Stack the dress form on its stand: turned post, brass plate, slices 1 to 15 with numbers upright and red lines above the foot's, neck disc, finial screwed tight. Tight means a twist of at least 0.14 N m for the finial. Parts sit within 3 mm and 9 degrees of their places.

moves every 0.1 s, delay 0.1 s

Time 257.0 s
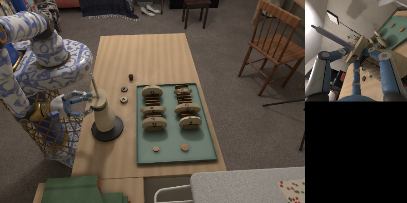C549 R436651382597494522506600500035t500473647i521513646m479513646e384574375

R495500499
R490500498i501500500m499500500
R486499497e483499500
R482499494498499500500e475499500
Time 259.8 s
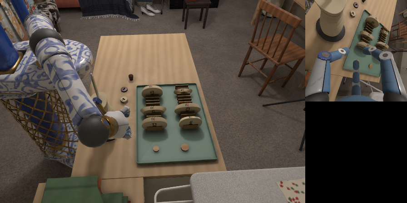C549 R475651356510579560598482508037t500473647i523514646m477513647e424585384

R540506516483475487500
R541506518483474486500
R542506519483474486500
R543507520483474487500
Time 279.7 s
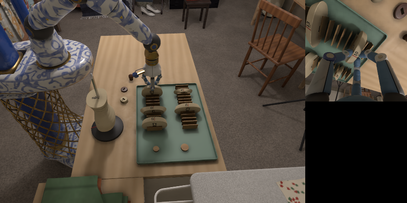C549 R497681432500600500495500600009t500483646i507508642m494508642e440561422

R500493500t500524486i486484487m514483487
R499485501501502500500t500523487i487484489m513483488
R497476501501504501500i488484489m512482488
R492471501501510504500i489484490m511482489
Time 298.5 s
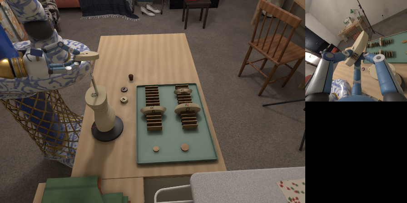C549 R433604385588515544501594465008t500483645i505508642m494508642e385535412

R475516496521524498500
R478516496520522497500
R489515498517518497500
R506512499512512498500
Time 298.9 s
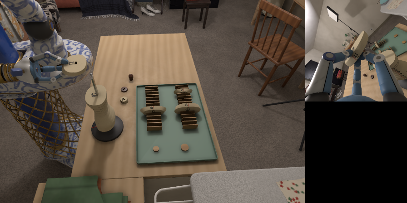C549 R425611382599501513499600497008t500483645i505508642m494508642e380538407

R519508501506507499500
R526505503
R523502503
R514500501
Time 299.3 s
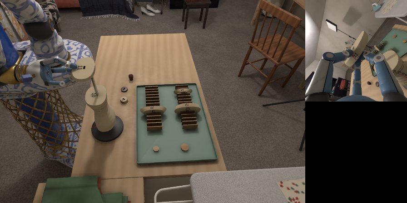C549 R434613383600500509500600500008t500483645i505508642m494508642e384538406

R506500500
R502500500
hold
hold
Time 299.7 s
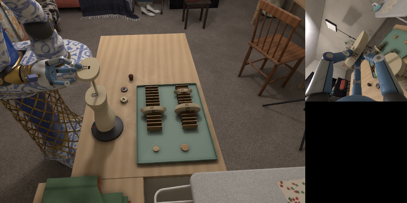C549 R435613383600500509500600500008t500483645i505508642m494508642e384538406

hold
R500501500
R500502501500500499500
R500504501
R500506500500500499500
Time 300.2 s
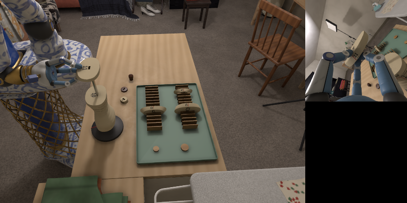C549 R435615383600499509501600500008t500483645i505508642m494508642e385539405

R500507500500500498500
R500507500
R500507500
R500506501
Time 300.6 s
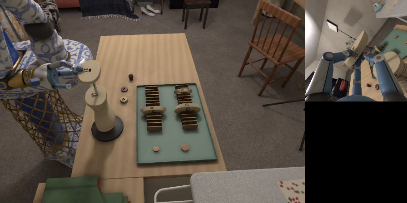C549 R435618383600498509502600500008t500483645i505508642m494508642e385542401

R500504500
R500503500
hold
hold
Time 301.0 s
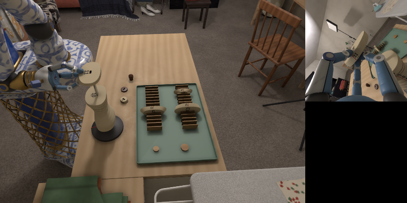C549 R435619383600498509502600500008t500483645i505508642m494508642e385543399

hold
R500502500
R500505500
R500512500
R500520500
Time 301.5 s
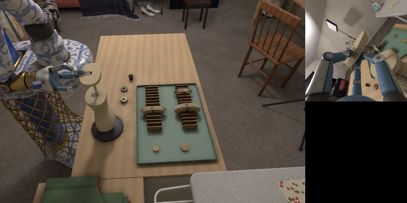C549 R435622383600498509502600500008t500483645i505508642m494508642e386545397

R500528499500499500500
R500532499
R500529500
R500522501e493518484
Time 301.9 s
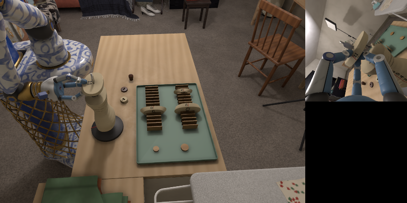C549 R435635383599497510503600500008t500483645i505508642m494508642e387556386

R500513500e488509491
R499505500e490503497
Re495500500
R500500500
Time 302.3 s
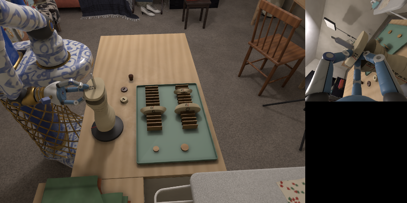C549 R435638383599498510502600500008t500483645i505508642m494508642e383559383

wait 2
Rt500519490i484487487m515488488
Rt500507497i494495496m506496496
Rt500499500i501500500m499500500
Rt500499500i501500500m499500500
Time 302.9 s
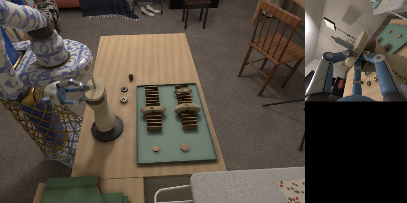C549 R435638383600498510502600500009t500482646i506508642m494508642e383559384

Rt500499499i501501500m499501500
R500500500t500499499i502501500m498501500
Rt500495499i508504501m492504501
Rt500493500i514505503m486505503
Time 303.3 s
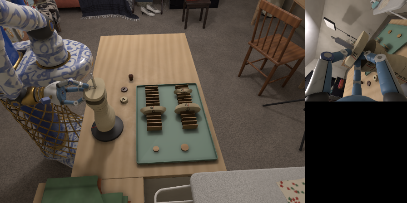C549 R435638383600498510502600500018t500477645i510510643m490510642e383559384

Rt500493501i518505504m483505504
Rt500498501i517505504m484505504
R500500500i513504503m492502502
R498500500i506502501m498500501
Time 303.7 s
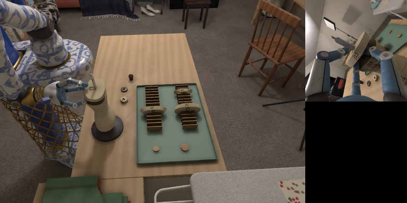C549 R435638383600498510502600500042t500473646i527514647m474514646e383559384

R495500500i502501501
R490500499i499500500m502499500
R485499499i496499500m502499500
R481498500498499500500i495498499
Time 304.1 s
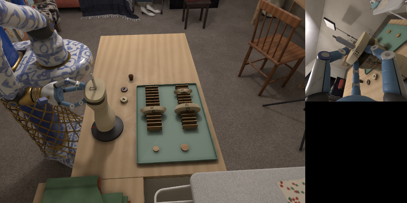C549 R431638383600498510502600500042t500473646i528515647m475514647e381559383

R480495503496497500500i495498499
R485487510489491501500m501500500
R494479518483486502500
R503474524478482502500
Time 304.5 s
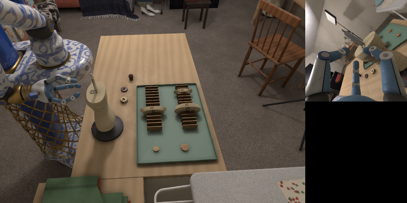C549 R425631389597503524501598481038t500473646i524513646m476513647e379553388

R509472527474479501500
R513473527473477500500
R515475526474477499500
R516478524474477498500
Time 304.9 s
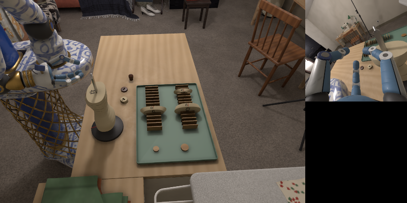C549 R429622399586517548511586450038t500473646i524513646m477513647e384538405

R517481522475476497500
R520484519476476496500
R523487517476476495500
R524491515477475494500
